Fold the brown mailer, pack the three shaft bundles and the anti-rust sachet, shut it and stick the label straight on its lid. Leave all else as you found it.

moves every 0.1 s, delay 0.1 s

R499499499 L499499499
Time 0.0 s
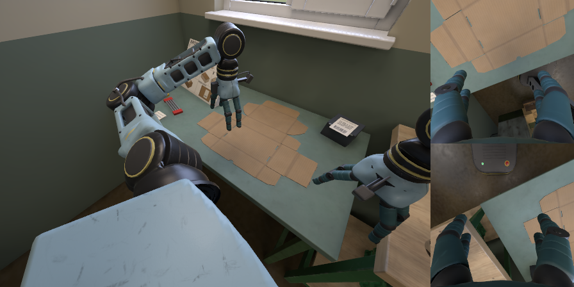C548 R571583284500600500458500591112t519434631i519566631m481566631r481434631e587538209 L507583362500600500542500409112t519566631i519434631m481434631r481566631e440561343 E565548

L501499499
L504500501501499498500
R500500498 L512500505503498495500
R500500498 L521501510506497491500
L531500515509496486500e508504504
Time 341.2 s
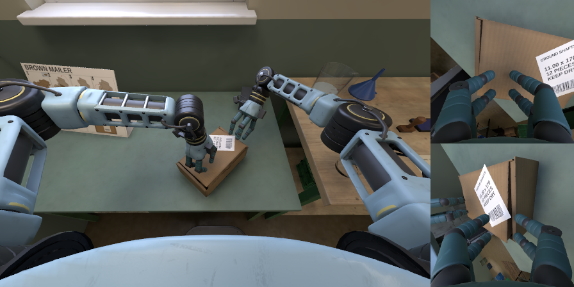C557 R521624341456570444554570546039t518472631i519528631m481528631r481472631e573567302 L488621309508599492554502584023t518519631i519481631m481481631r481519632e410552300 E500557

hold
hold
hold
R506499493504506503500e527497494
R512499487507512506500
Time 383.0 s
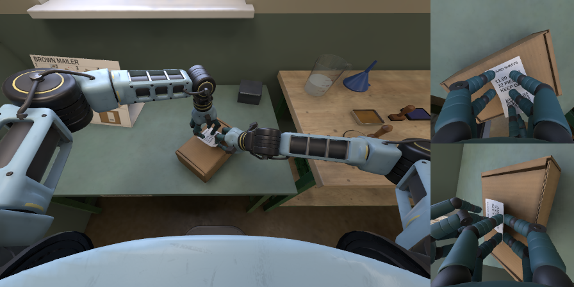C557 R504624334450570551557571458000t519496630i519507630m481506631r481495631e603573283 L490623345500600500592500539022t518519631i519481631m481481631r481520631e427551305 E500557

R499500499
hold
hold
L500507498
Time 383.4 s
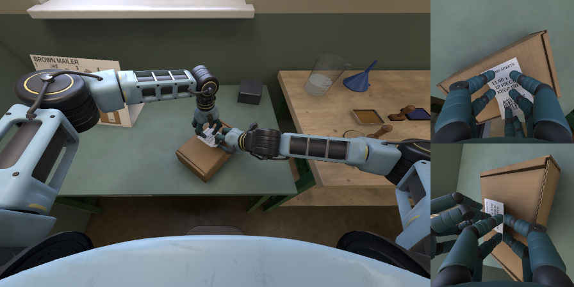C557 R504624334450570551557571458000t519496630i519507630m481506631r481495631e604573283 L491623345500600500592500539022t518519631i519481631m481481631r481520631e427551305 E500557

L501513498
L501516498
L500514498
L499511499
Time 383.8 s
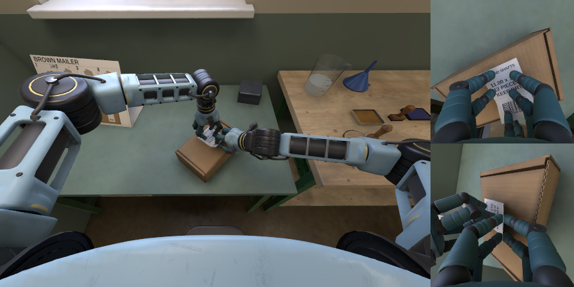C557 R504624334450570551557571458000t519496630i519507630m481506631r481495631e603573283 L491627345500600500592500539022t518519631i519481631m481481631r481519631e428553305 E500557

L499511498
R500498499500500500500
Lr500500501
hold
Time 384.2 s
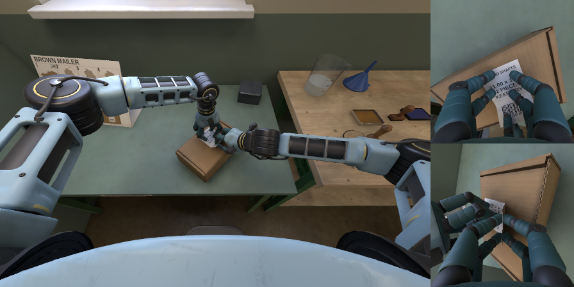C557 R504625334450570550557571458000t519496630i519507630m481506631r481494631e603573283 L491628345501600500592499539022t519519631i519481630m481481631r481519630e428554306 E500557

R500498499
Li500500501
hold
Lr500501502
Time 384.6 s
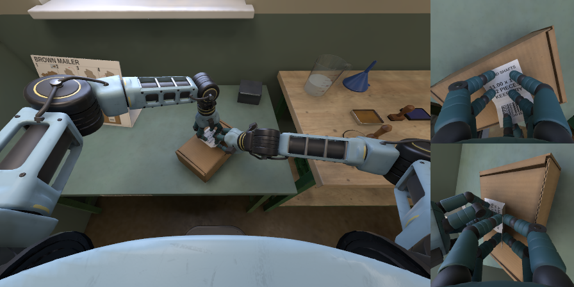C557 R504625334450570550557571458000t519496630i519507630m481506631r481494631e603573284 L491628346501600500592499539022t519519631i519481630m481481631r481519630e428554306 E500557

Li500500502
hold
hold
R501497499t500505498i500490495m500490496r500509496
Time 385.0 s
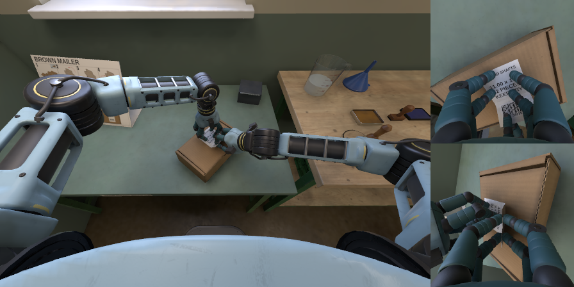C557 R504625334450570550557571457000t519496630i519507630m481506631r481494631e603573284 L491628346501600500592499539022t519519631i519482631m481481631r481519631e428554306 E500557

R502497498t500499500i500499500m500499500r500500499 Li500499502
R503497497t500498500i500502500m500502500r500498500
R503497497t500496500i500504500m500504500r500496500
R503497497t500489500i500510499m500510499r500490500 Li500498502
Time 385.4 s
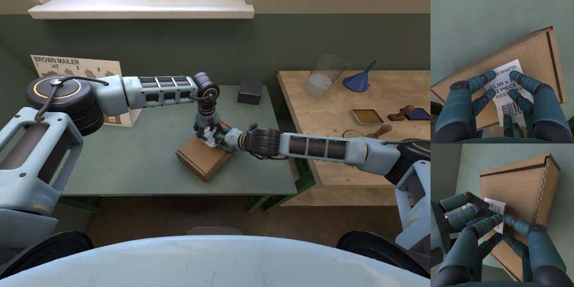C557 R505625334450570550557571458003t519494631i519512632m481509632r481492631e604573283 L491628346500600500592500539021t519519631i519482631m481481631r481519631e429554306 E500557

R503498497t500489500i500510498m500511499r500490500 L499509500
R504498497t500492500i500509498m500507499 Li500497502
Rm500503500 Li500496502
R505497496i500503498
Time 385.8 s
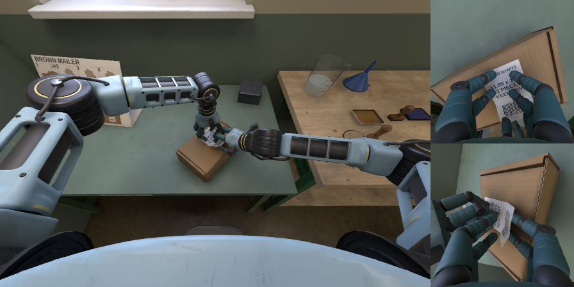C557 R505624333449570550556571458024t519483631i519523631m481518631r481482631e605573283 L491628346500600500592500539021t519519631i519483631m481481631r481519632e429554306 E500557

R505497496
R505498497i500501498 Li500496502
Ri500500499 Li500495502
Ri500499499
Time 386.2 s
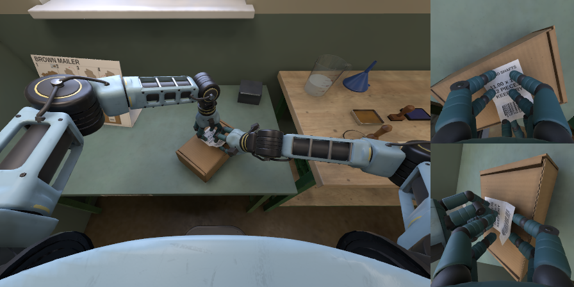C557 R506624333449570550556571458025t519483631i519524631m481519631r481482631e605573282 L491628346500600500592500539021t519519631i519482631m481481631r481519631e429554306 E500557

Ri500496500
Ri500494501 Li500495502r500501500
hold
R499500500 Li500495502
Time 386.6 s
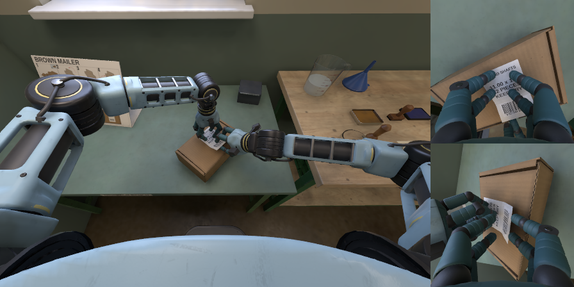C557 R506624333450570550557571458021t519483631i519520631m481519631r481482631e605572282 L491628346499600501592500539021t519519631i519482631m481481631r481519632e429554307 E500557

Lr500501500
R502499497
R505499495
R508499493 Lt500501500
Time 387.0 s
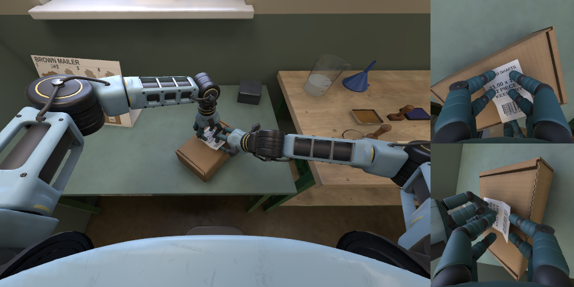C557 R507624332450570550557571458019t519483631i519518631m481519631r481482631e606572281 L491628346499600501592500539021t519519631i519481631m481481631r481519631e429554307 E500557

R509499493 Li500494502
R509499492
R508499493 Li500494503r500502500
R506499495 Lm500501500
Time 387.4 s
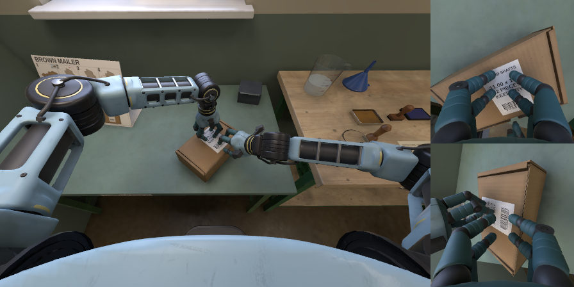C557 R510623329450570551556571458019t519483631i519518631m481519631r481482631e609571278 L491628346499600501592500539021t519519631i519482630m481481631r481519631e429554307 E500557

hold
Lt500501501
Li500493503
R499500500
Li500493503r500499500
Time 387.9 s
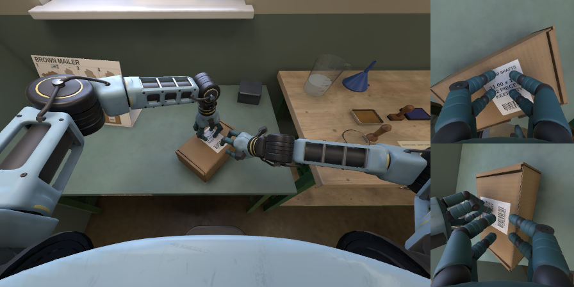C557 R511623329450570550557571458019t519483631i519518631m481519631r481482631e610571278 L491628346499600501592500539021t519519631i519481631m481482631r481520631e429554307 E500557

R505497500t500487500i500512500m500512500r500488500 L498503499m500499500
R515491499t500479500i500520500m500520500r500480500 L498495499
R526484499m500517500 L504490494t500502501
R532479497t500491500 L516490484t500501500
R537475497 L521494479t500500499i500499500
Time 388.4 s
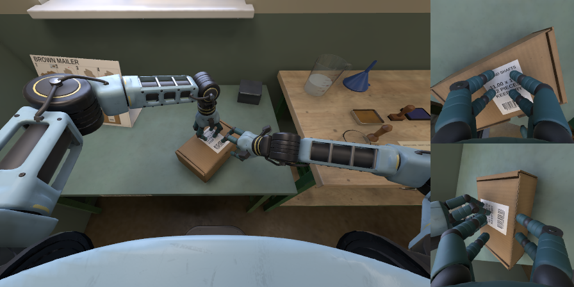C557 R516620328450570550557571457055t519463631i519535631m481535631r481465631e615566271 L492627344500600500592500539027t519520632i519477633m481481631r481519631e429552305 E500557

R541472498 L517502482t500499499i500504498
R544470500 L508508491i500505498
R544469502 L502512497
R536473503 L499511499
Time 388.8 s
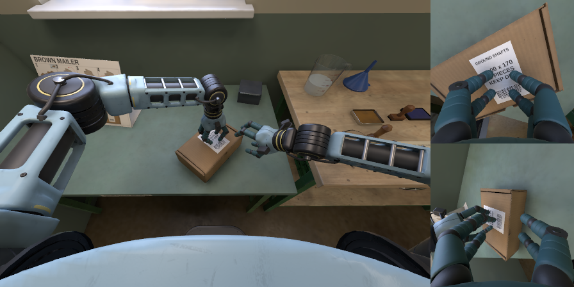C557 R530611328450570550557571458059t519462631i519538631m481537631r481462631e622558259 L497627340500600500592500539024t519519631i519479632m481481631r481519631e431553306 E500557

R523482502
L499501499i500501500
L500493500
R500500500 L506489495
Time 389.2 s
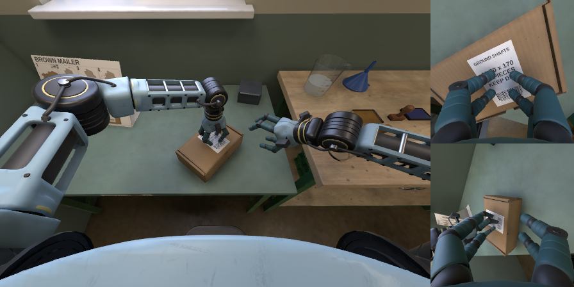C557 R537605329450570550556571458059t519462631i519538631m481537631r481462631e624555254 L497629340499600500592500539022t519519631i519481631m481481631r481519631e431554307 E500557

L515489485
L519495480
L515503484
L507509492
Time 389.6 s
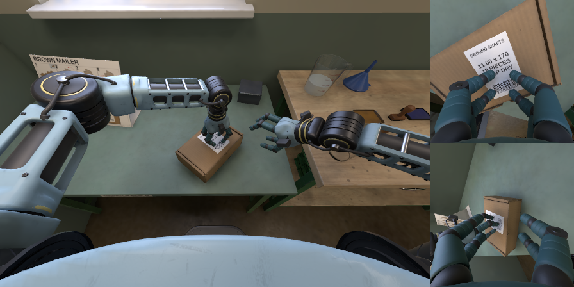C557 R538605328450570550557571458059t519462631i519538631m481537631r481462631e624555253 L501626336500600500592500539022t519519631i519481631m481481631r481519631e433552306 E500557

L502512498
L499511499
hold
L499500499
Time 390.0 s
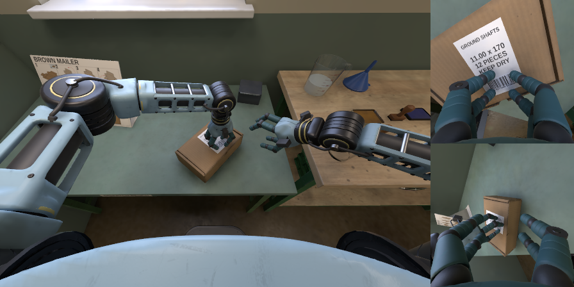C557 R537605328450570550557571458059t519462631i519538631m481537631r481462631e624555253 L502629335500600500592500539022t519519631i519481630m481481631r481519631e434554306 E500557

L499492499i500499501
L499488499
L499489499
hold
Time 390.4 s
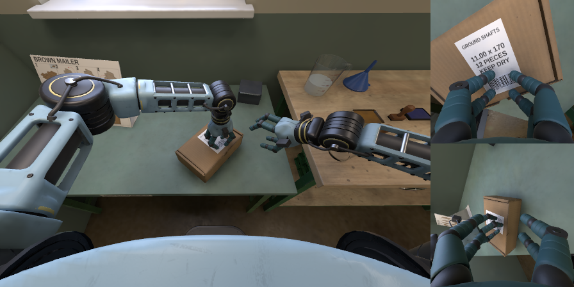C557 R537606328450570550556571457059t519462631i519538631m481537631r481462631e624555253 L502626335500600500592500539023t519519631i519481631m481481631r481519631e434553306 E500557

hold
hold
hold
hold
hold
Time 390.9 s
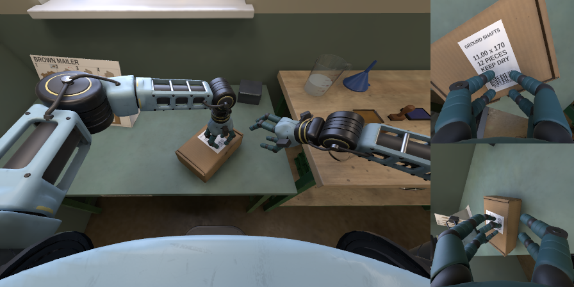C557 R537606328450570550557571458059t519462631i519538631m481537631r481462631e624555253 L502626335500600500592500539023t519519631i519481631m481481631r481519631e434552306 E500557

hold
R498500499 L498499499
hold
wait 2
L491488492503500498500t500506500i500494500m500494500r500506500
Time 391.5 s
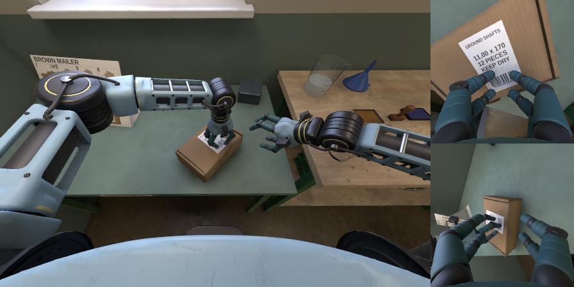C557 R537606328450570550557571458059t519462631i519538631m481537631r481462631e624555253 L502626335500600500592500539023t519519631i519481631m481481631r481519631e433552306 E500557

R499499499 L483477485506500495500t500518500i500482500m500482500r500518500
L471470476508500493500t500517500i500482500r500518500e449478490
L463470469509500492500e441478484
L458472465509500492500m500494500e436479477
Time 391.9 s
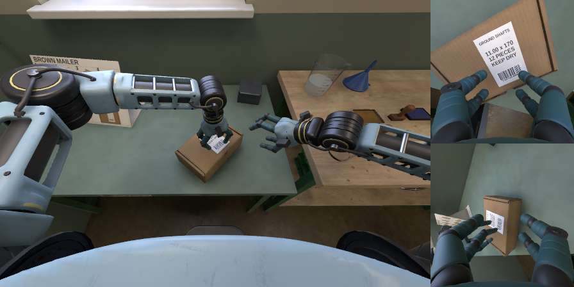C557 R537605328450570550556571458059t519462631i519538631m481537631r481462631e624555253 L495618330506599508592491538056t519536631i519464632m481465631r481536631e420546304 E500557

L456473463509500492500
L455474463508500492500t500501500r500501500
L455475462508500492500
L454475462508500492500
